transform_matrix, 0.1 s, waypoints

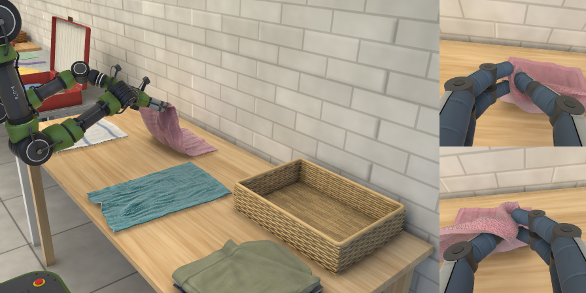R 659 -107 232, 90 0 -44, 0 -100 0, 0, tips 0 -7 146, 12 7 147, -12 8 148. L 660 110 232, 89 0 -45, 0 -100 0, 0, tips 0 10 146, 12 -8 148, -12 -7 147. Base. Camera -180 -1498 777, 58 71 -41, 78 -62 2
right matrix: 0.445 -0.001 0.896 0.659 0.001 -1.000 -0.002 -0.107 0.896 0.002 -0.445 0.232; gripper: 0.000; thumb: 0.000 -0.007 0.146; index: 0.012 0.007 0.147; middle: -0.012 0.008 0.148
left matrix: 0.448 -0.002 0.894 0.660 0.001 -1.000 -0.003 0.110 0.894 0.002 -0.448 0.232; gripper: 0.000; thumb: 0.000 0.010 0.146; index: 0.012 -0.008 0.148; middle: -0.012 -0.007 0.147
base: 0.000 0.000 0.000

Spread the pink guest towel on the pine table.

right matrix: 0.392 -0.001 0.920 0.637 -0.002 -1.000 -0.001 -0.107 0.920 -0.001 -0.392 0.214; gripper: 0.001; thumb: 0.000 0.022 0.128; index: 0.012 -0.015 0.135; middle: -0.012 -0.016 0.135
left matrix: 0.433 -0.002 0.901 0.638 0.002 -1.000 -0.003 0.111 0.901 0.003 -0.433 0.214; thumb: 0.000 -0.021 0.128; index: 0.012 0.017 0.134; middle: -0.012 0.016 0.135
